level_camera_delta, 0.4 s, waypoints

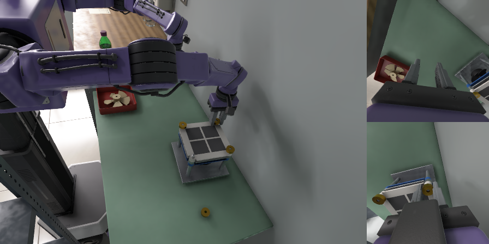R 199 546 553, 0 100 0, 98 0 20, 27. L 8 502 774, 0 100 0, 67 0 -75, 40. Base. Camera 696, 9 71 69, 99 -13 0

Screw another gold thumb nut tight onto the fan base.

R500500500500615500473 L500500500500500500500 B500500500
